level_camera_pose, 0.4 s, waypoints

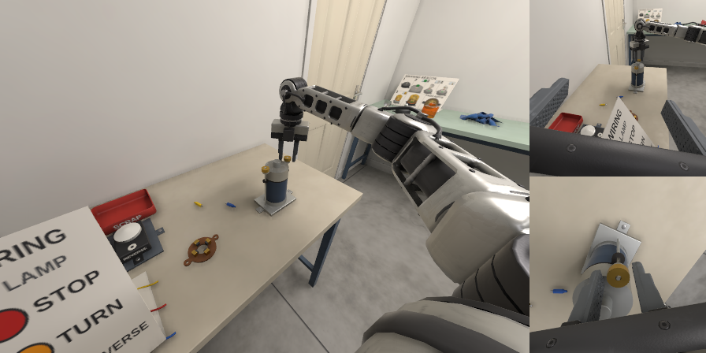R 78 301 530, 0 100 0, 98 0 -22, 35. L -417 33 14, 54 18 82, 77 29 -57, 110. Base. Head -29 36. Camera 478, 0 59 81, 100 0 0
R519575383500600500598500478035 L396508254554518582577529443110 B500500500 E500500

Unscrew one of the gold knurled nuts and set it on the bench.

R519575383500600500539500408000
